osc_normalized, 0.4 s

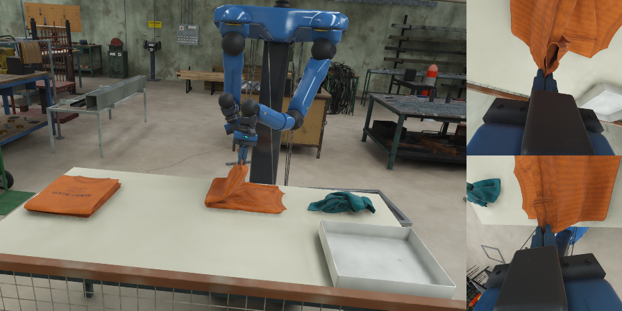R 280 -130 219, 16 40 -90, 4 -92 -40, 6. L 488 -123 220, 21 -7 -98, -8 99 -9, 7. Base. Camera 1822 -90 736, -94 -5 -35, -7 100 6

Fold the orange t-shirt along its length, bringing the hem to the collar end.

[-0.004, -0.120, -0.003, 0.000, 0.000, 0.000, 0.92, 0.002, -0.112, -0.001, 0.000, 0.000, 0.000, 0.90, 0.000, 0.122, 0.000]
